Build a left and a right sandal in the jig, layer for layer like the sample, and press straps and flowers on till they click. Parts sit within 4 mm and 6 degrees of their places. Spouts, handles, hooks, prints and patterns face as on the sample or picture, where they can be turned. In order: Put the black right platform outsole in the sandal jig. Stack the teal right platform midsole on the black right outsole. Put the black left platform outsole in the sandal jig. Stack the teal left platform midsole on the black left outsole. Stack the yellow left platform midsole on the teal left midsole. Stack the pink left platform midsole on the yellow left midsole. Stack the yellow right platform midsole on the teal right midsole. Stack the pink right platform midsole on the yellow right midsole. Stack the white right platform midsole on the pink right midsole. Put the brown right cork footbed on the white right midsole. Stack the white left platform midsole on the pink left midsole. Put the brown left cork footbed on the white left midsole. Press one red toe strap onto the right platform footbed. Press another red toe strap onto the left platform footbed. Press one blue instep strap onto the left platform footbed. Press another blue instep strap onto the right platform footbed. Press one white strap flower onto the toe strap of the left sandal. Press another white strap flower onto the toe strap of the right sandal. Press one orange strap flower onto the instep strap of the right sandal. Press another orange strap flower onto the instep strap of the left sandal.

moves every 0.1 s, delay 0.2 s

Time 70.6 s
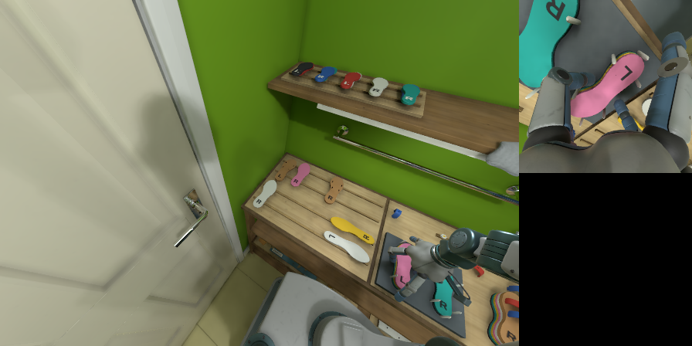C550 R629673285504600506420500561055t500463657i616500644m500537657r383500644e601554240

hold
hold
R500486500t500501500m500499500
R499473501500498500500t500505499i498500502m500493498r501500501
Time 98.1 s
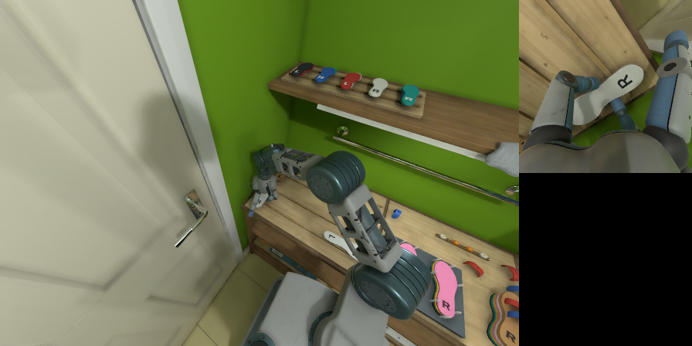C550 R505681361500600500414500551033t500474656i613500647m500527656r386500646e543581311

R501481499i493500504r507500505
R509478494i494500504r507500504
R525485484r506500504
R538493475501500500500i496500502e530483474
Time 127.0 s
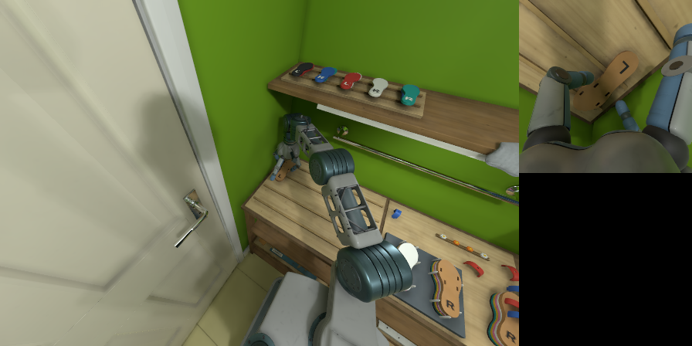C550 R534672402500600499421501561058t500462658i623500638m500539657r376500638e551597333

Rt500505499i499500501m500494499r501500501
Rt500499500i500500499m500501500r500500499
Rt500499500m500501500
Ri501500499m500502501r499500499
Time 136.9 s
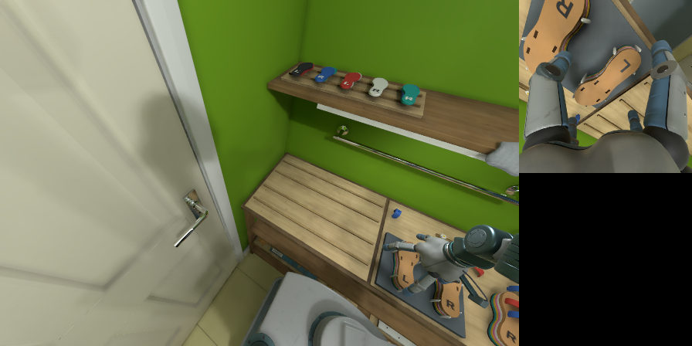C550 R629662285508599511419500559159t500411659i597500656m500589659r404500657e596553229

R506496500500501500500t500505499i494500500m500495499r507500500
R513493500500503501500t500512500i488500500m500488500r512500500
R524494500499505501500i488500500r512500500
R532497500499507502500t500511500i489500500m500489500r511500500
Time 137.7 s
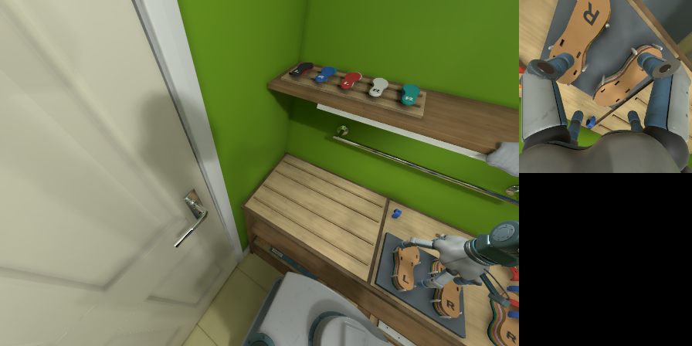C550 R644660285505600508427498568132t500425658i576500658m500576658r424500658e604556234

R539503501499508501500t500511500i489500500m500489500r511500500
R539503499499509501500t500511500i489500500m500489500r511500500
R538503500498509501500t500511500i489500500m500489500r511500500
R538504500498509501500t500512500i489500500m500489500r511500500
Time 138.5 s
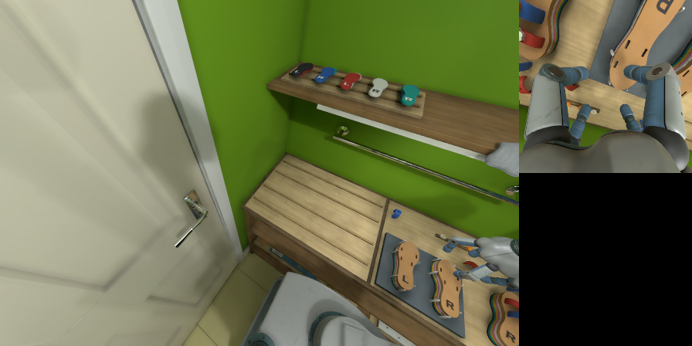C550 R678663285501600503447498585078t500453658i550500658m500551658r449500658e626566246

R533512500499507500500t500504499i494500499m500494499r506500499
R528516500499506500500t500503499m500497499
R521515500499505500500t500507499i492500498m500491498r508500498
R514511500499504500500t500502500i496500499m500496499r504500499
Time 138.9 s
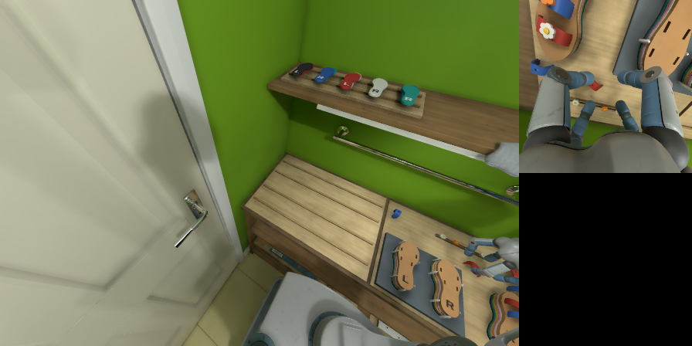C550 R693667285500600501457499590059t500462657i540500657m500540657r460500657e636575251

R507505500t500506498i487500497m500488497r512500497
R503502500t500496501i502500501m500503501r498500501
hold
R500500500
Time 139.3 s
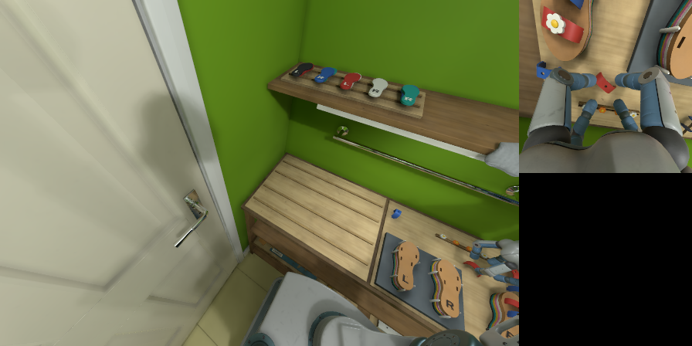C550 R698671285499600499461500592045t500467656i532500656m500532656r468500655e639579253

hold
hold
R499507501
R498514501501500500500
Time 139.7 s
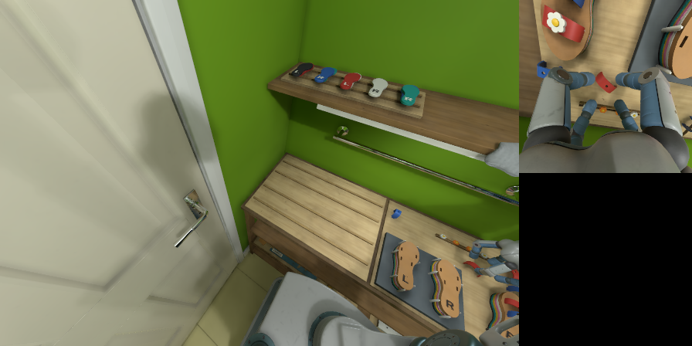C550 R698671285500600500461500592056t500462658i537500657m500537657r463500657e639579253

R498519501
R499518500
R500514500
R500508500
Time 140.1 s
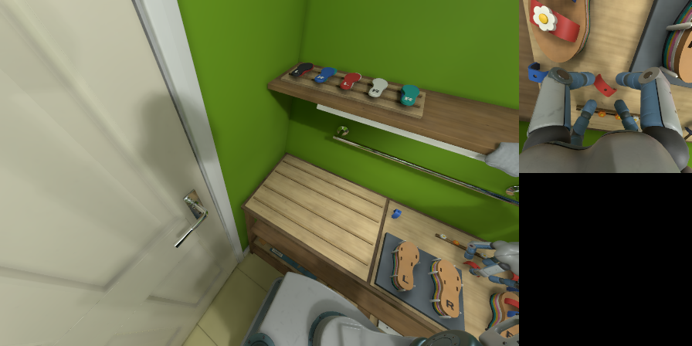C550 R698677285500600500461500592056t500462658i537500657m500537657r463500657e641581254

R500503500
hold
hold
R500500500t500506500i495500500m500495500r505500500
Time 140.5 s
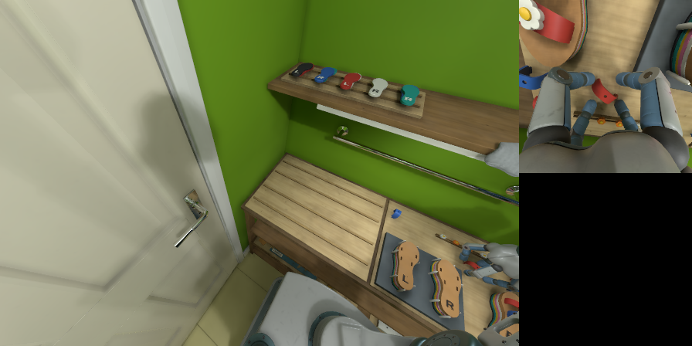C550 R698680285500600500461500592056t500462658i537500657m500537657r463500657e641582254

Rt500512500i489500500m500489500r511500500
Rt500512500i489500500m500489500r511500500
Rt500512500i488500500m500488500r511500500
Rt500499499i488500500m500501499r511500500
Ri488500500r511500500
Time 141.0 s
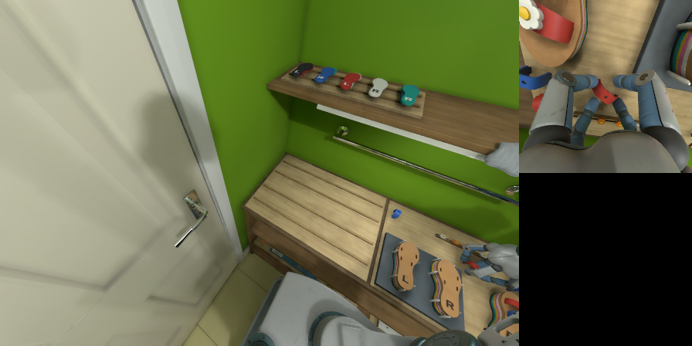C550 R698680285500600500461500592043t500470659i528500657m500532659r472500657e641582254

Rt500501498i492500500m500497498r509500500
Rt500511498i498500498m500488497r502500498
Rt500515496i495500495m500482495r505500495
Rt500516495i492500493m500479493r508500493
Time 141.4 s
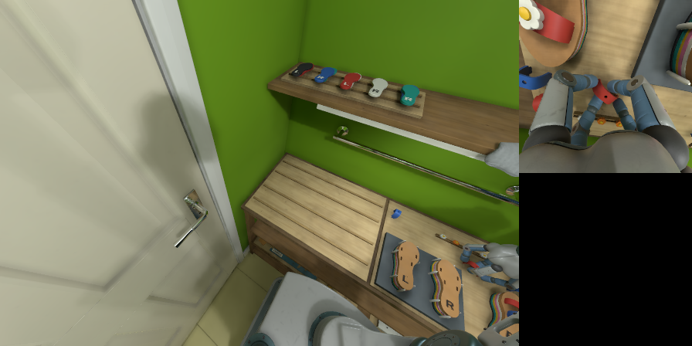C550 R698680285500600500461500592044t500469658i516500657m500533658r484500657e641582254

hold
hold
Ri493500496r507500496
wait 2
R496491500500498500500
R490480499500495500500
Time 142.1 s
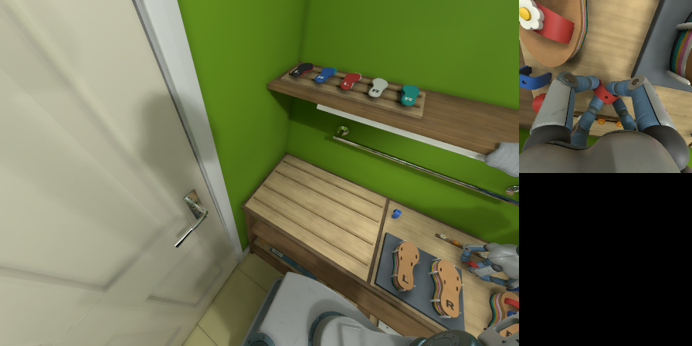C550 R698680285500600500461499592041t500472658i515500655m500532658r484500655e641582254

R480472496500491500500e481480487
R471471494500487500500
R466472493499484500500
R465475494499483501500
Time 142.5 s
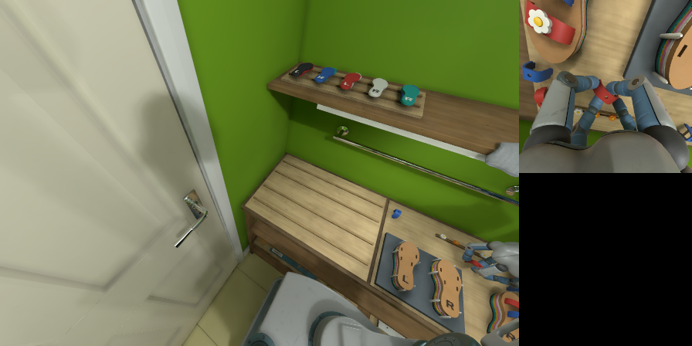C550 R691671284500600500452500588041t500472658i515500655m500532658r484500655e634574249

R465485494500483501500
R465494493500484501500
R465498494499484501500m500478492r506501497
R467499495499484501500
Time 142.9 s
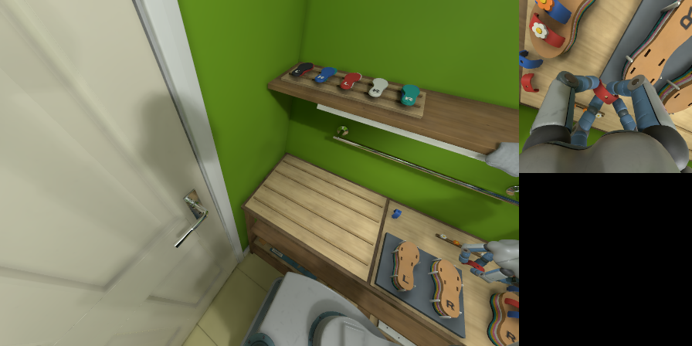C550 R677663281500600500432500573041t500472658i515500655m500532658r484500655e622565243

R474499495500487501500
R482499496500492501500
R491500499500496501500
R497500500i494501496r506501496
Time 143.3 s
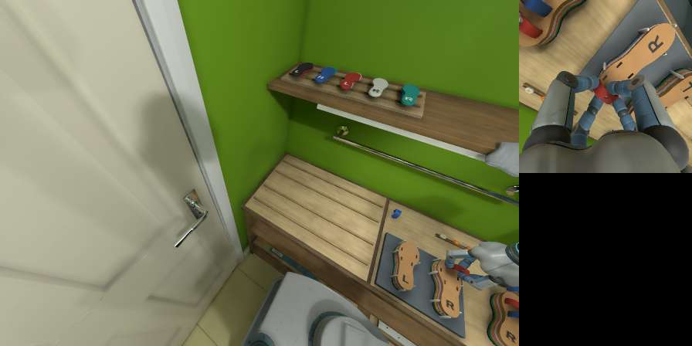C550 R664662279500600500418500558041t500472658i515500655m500532658r484500655e616561239

hold
hold
Ri493501497m499478491r506501497
hold
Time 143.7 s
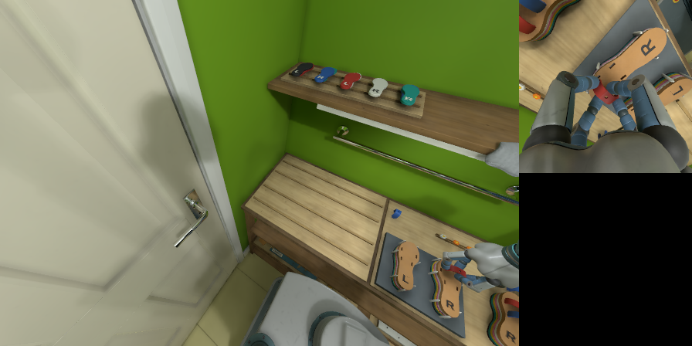C550 R662662278499600500417500556041t500472658i516500655m500532658r484500655e615560239

Rt500515494i494501497m499478491r506501497
Ri494501496m499478491r506501497
R500501500i494501496m499478491r506501497
R500504500501499501500i494501496m499478491r506501497
R500508500i494501497m499478491r506501497
R500508499i494501497m499478491r506501497
R500506499i494501497m499478491r506501497
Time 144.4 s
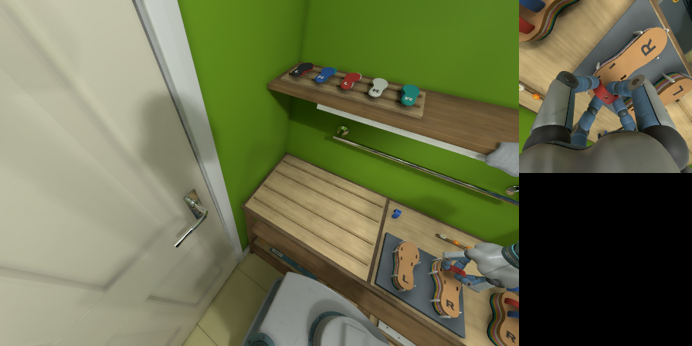C550 R662663279498600500417498555041t500472658i515500655m500532658r484500655e616561239

R500505500i494502497m499478491r505502497
R500505500i494502497m499477491r505502497
R500504500i494502497m499477491r505502498
Ri494502497m499477491r505502498
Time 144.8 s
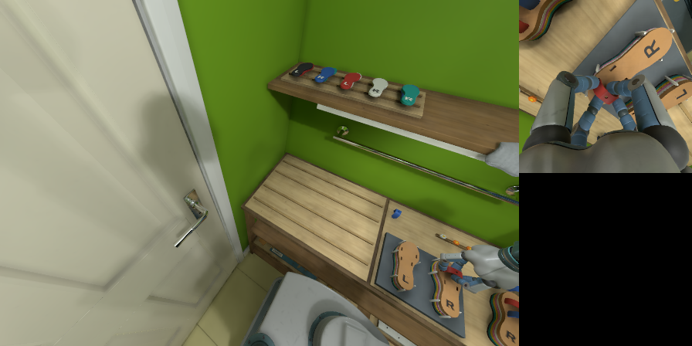C550 R662666278498600500417498555041t500472658i516500655m500532658r484500655e617562240

Ri494502497m499477491r505502498
Ri494502497m499477491r506502497
Ri494502497m499477491r506502497
Ri494502497m499477491r505502497
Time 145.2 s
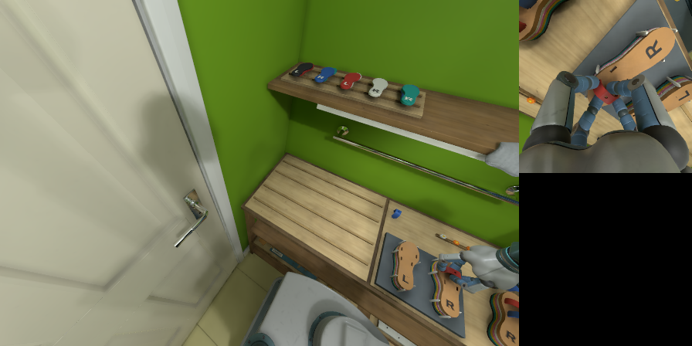C550 R663667278498600500417498555041t500472658i515500655m500532658r484500655e617562240

Ri494502497m499477491r505502497
Ri494502497m499477491r505502497
Rt500511496i496501498m499483494r504501498
Rt500504498i499500499m500494498r501501499
Rt500499500i501500500m500501500r499500500
Rt500497500i503500500m500503500r497500500
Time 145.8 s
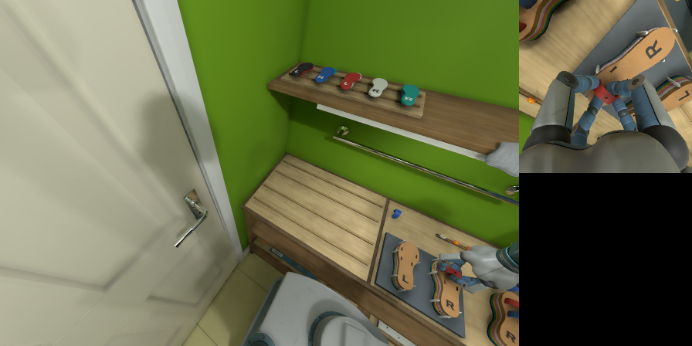C550 R663667278498600500417498555041t500472658i516500655m500532658r484500655e617562240

Rt500495500i505500500m500505500r495500500
Rt500492499i517500501m500508499r484500501
Rt500495499m500504499r485500502
Rt500498500i512500502m500498499
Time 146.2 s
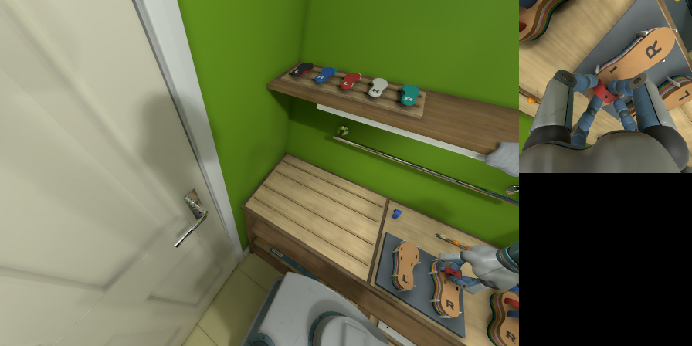C550 R663667278498600500417498555052t500466658i522500655m500537659r477500656e617562240

Rt500501500
R500495500i502500501m500496500
R499490500t500506500i496500501m500494500r504500501
R499488501r504500500
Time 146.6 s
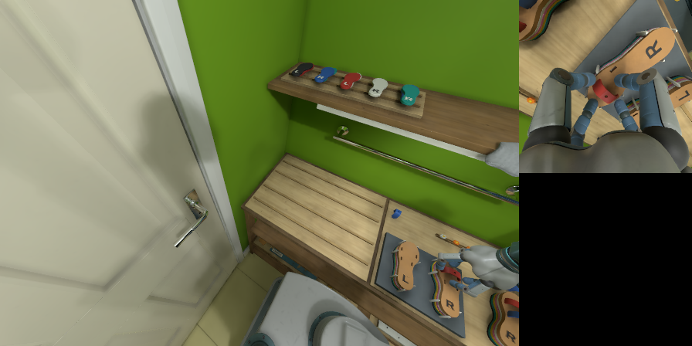C550 R662666278498600500417498555053t500465658i534500657m500536658r466500657e617562240

R499489501500500499500t500506500i495500500m500494500r505500500
R499492501t500506500i494500500m500494500r506500500
R498495501500501499500t500506500i494500500m500494500
R499497501t500506500i494500500m500494500r505500500
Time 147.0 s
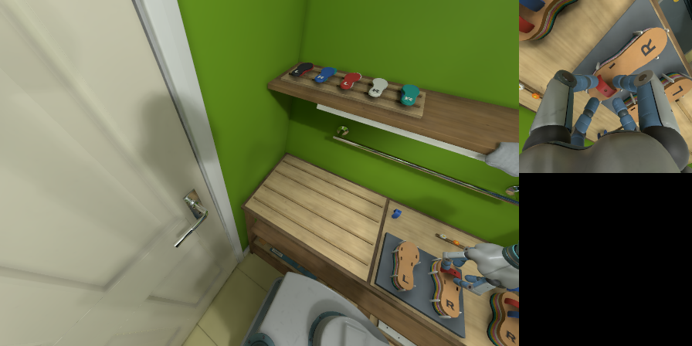C550 R662662279499600500417499555039t500472658i529500658m500530658r471500657e615560239

R500499500t500506500i494500500m500494500r505500500
Rt500506500i494500500m500494500r505500500
Rt500506500i494500500m500494500r505500500
Rt500506500i494500500m500494500r505500500
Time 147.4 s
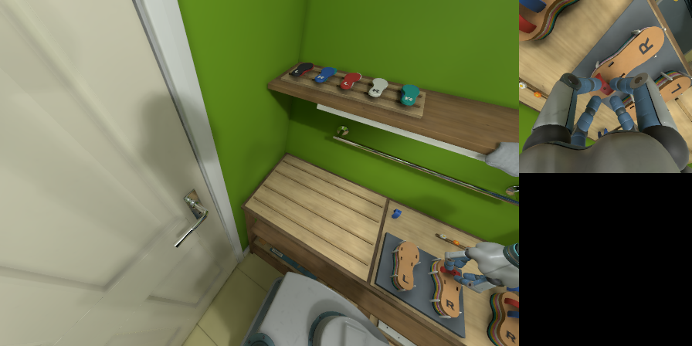C550 R662661279500600500417499556025t500479658i522500658m500523658r477500658e614560238

Rt500506500i494500500m500494500r505500500
Rt500506500i494500500m500494500r505500500
Rt500506500i494500500m500494500r505500500
Rt500506500i494500500m500494500r505500500
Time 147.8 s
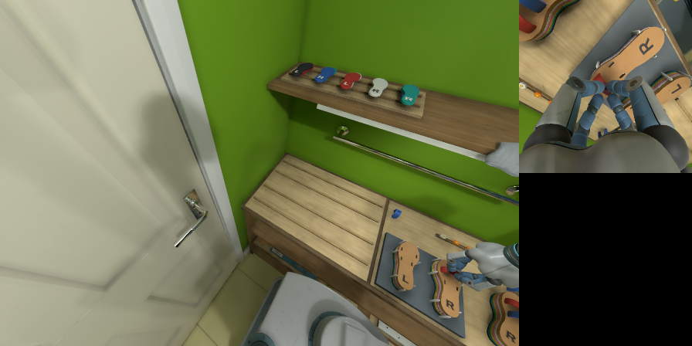C550 R662661279500600500417499556011t500486658i515500658m500516658r483500658e614560238

Rt500506500i494500500m500494500r505500500
Rt500505499i493500499m500494500r506500500
R500502500m500493499r506500499
R500504500r507500499
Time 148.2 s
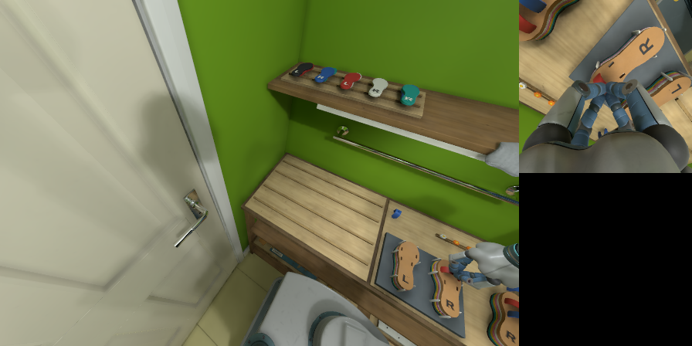C550 R662661279500600500417499556002t500490659i512500660m500511659r487500659e614560238

R500506500t500506497i491500496m500493496r506500497
R499507500t500507497i490500495m500492496r507500496
R499509500t500510495i485500492m500487493r512500493
R499511500t500514492i479500488m500481489r518500489
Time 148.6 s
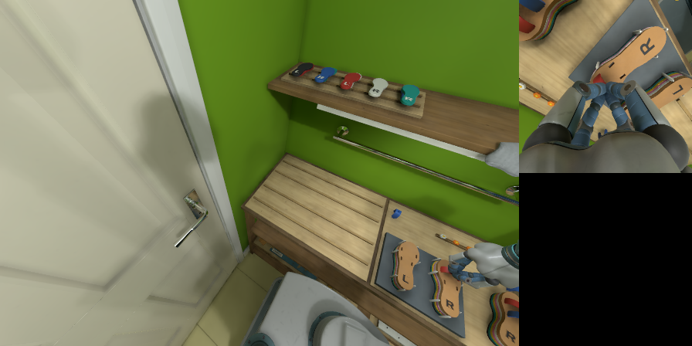C550 R662662279500600501417500556001t500491659i511500660m500511659r488500659e615560239

R500512500t500514492i479500488m500480489
R500513500m500481489
R500513500
hold
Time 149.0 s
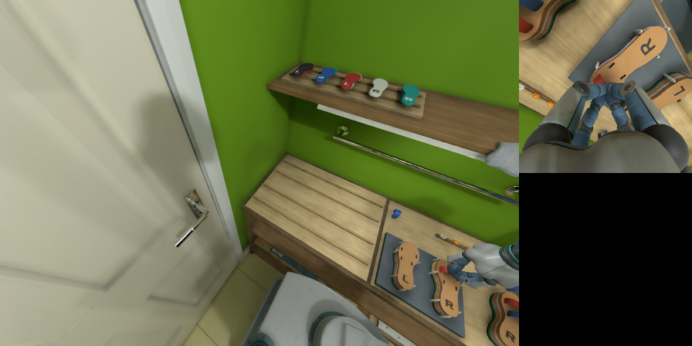C550 R663663279500600501417500556000t500491658i510500659m500510659r489500658e616560240

hold
R500508499t500510494i484500490m500485491r513500492
R500502499t500496498i500500495m500501496r499500497
R500496499t500481500i518500498m500519499r482500499
R501490500t500476500i524500499m500525500r477500500
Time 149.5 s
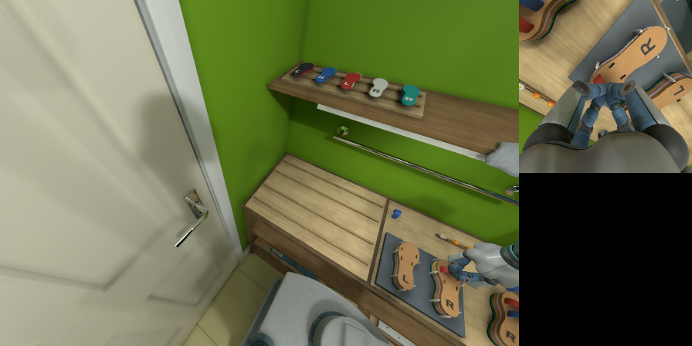C550 R662663279500600500417500556000t500491658i511500659m500510658r488500657e615560239

R506487501499503499500t500479500
R514490502498507497500
R524496502498512496500r495500500
R530500502498516495500
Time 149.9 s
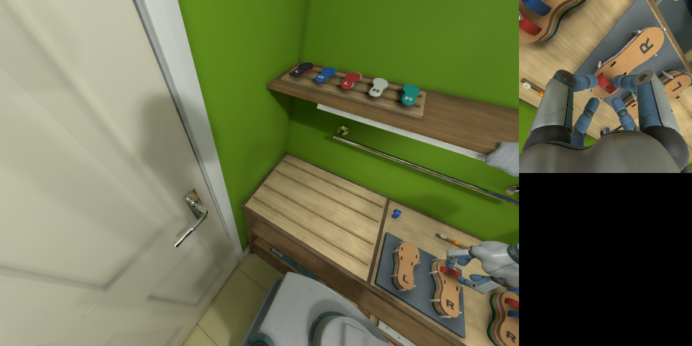C550 R665658279501600499420502560048t500467657i533500658m500533658r467500657e614560239

R533504502497518495500
R533506503497518494500
R533506503498517494500
R533506503499517493500e516515513
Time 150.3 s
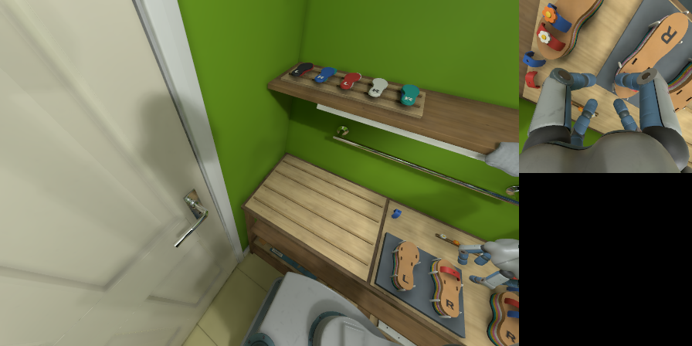C550 R679660280508600494438509578051t500465657i535500658m500535658r465500657e621563246

R534507503499517493500
R533507502499517493500
R533507503499517493500
R533507503499517492500
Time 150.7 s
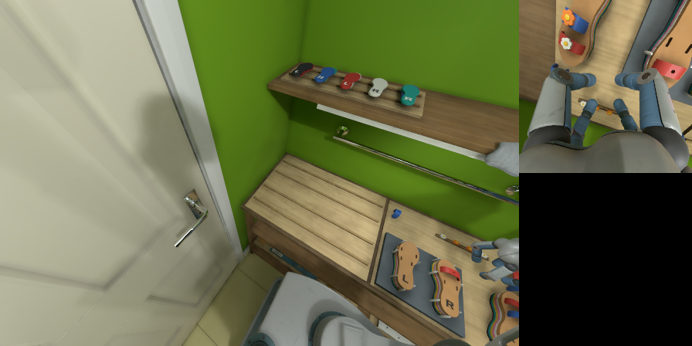C550 R693662281514598490461515591051t500465657i535500658m500535658r465500657e628570252

R533507503500517492500
R533507503500517492500
R533507502501517492500
R533507503501516491500
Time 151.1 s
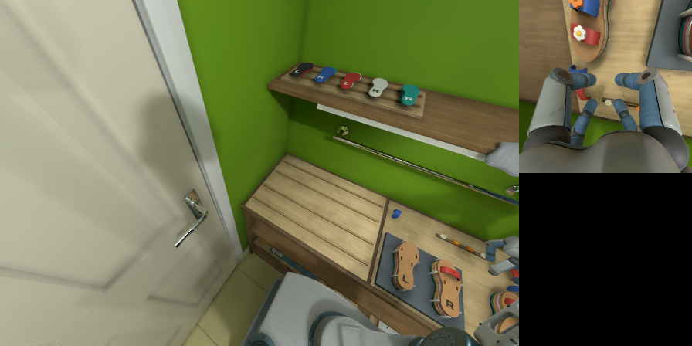C550 R708665282521597485487518597051t500465657i535500658m500535658r465500657e636578260

R533506503501516491500
R532506503501515492500
R526505502501512493500
R518504502501509495500
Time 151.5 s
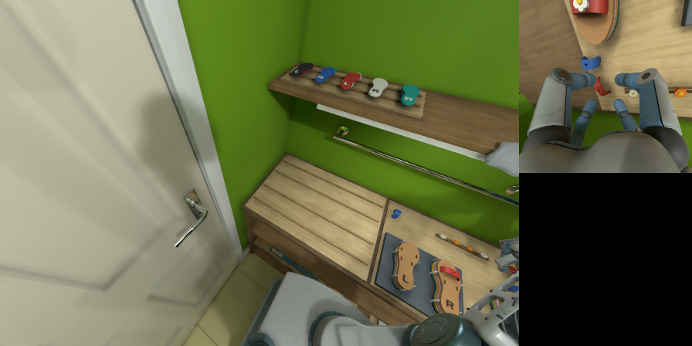C550 R722668283528594481512516598051t500465657i535500658m500535658r465500657e642588268

R510501501500505497500
R504501501
R501500500500500499500
hold
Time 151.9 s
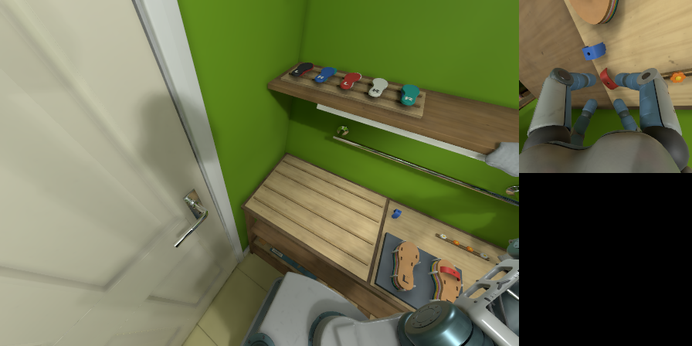C550 R727669283530593479522515596051t500465657i535500658m500535658r465500657e645594271

hold
hold
R502508499
R505515497500500499500
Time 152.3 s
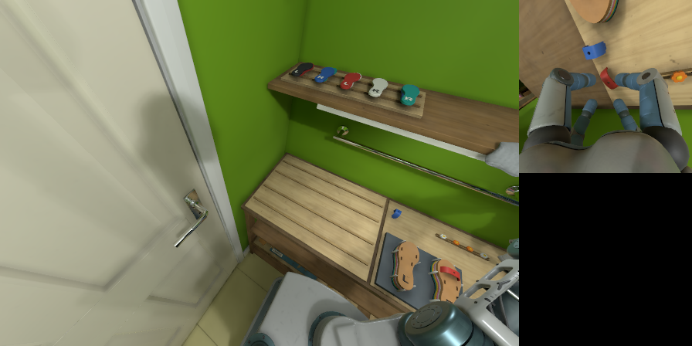C550 R727669283531593479522515597051t500465657i535500658m500535658r465500657e645593271

R505519497
R501518499
R500514500
R500509501
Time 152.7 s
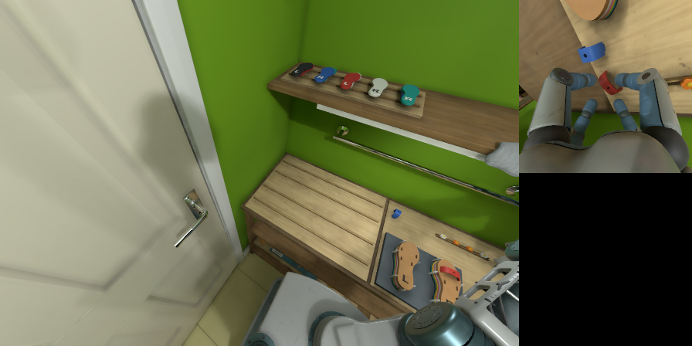C550 R729676283531593479522515596051t500465657i535500658m500535658r465500657e646597271

hold
hold
R500501500
Rt500511500i489500500m500487499r512500500
hold
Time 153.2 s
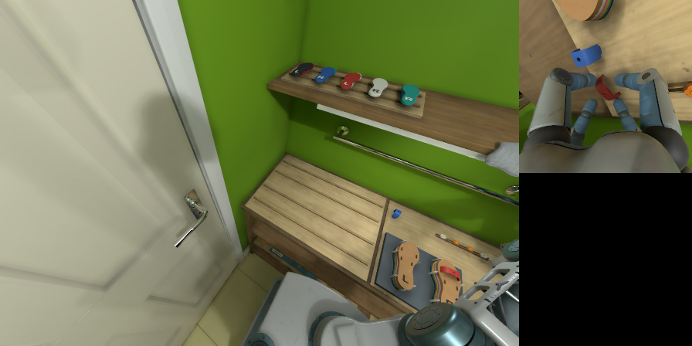C550 R729678283531593479522515597051t500465657i534500657m500535658r465500657e646597271

Rt500511500i488500500m500487500r512500500
Rt500499500i488500500m500500499r512500500
Ri488500500r512500500
Rt500506497i497500498m500491496r503500498
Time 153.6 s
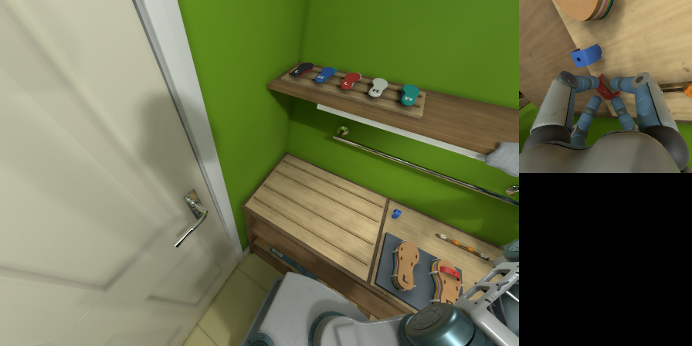C550 R729678283532593479522514597037t500472659i522500658m500528659r478500658e647597271

R500501500t500509497i498500496m500487496r502500496
Rt500510497i498500496m500487496r503500496
Ri495500497m500487496r505500497
Ri495500498r504500499
